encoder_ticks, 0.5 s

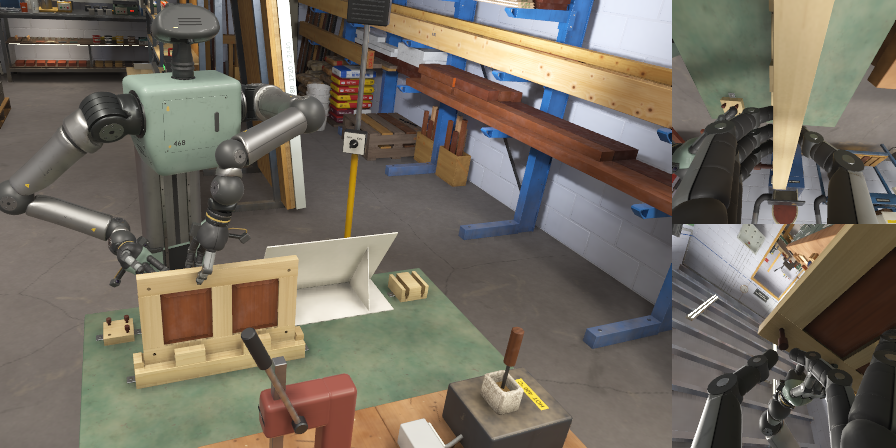R joints -30 47 -49 128 70 12 -120, 390 -269 278, 99 -7 14, 15 69 -71, 12, tips 0 -16 145, 23 102 130, 0 14 147, -23 102 130. L joints 100 -3 -103 79 -61 19 -20, 495 -170 297, -9 -30 -95, 96 -28 0, 18, tips 0 19 145, 23 -17 146, 0 -16 147, -23 -16 147. Torso joints 933. Base. Camera 1597 -647 1033, -70 57 -44, 60 79 7
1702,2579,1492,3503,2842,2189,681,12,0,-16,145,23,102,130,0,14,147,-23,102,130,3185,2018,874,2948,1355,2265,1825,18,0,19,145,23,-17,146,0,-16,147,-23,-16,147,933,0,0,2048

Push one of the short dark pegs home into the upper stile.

1703,2579,1493,3502,2841,2189,681,0,0,-8,145,23,103,129,0,4,146,-23,103,129,3186,2018,874,2949,1355,2264,1826,3,0,-5,133,23,-4,142,0,-3,142,-23,-2,141,933,0,0,2048
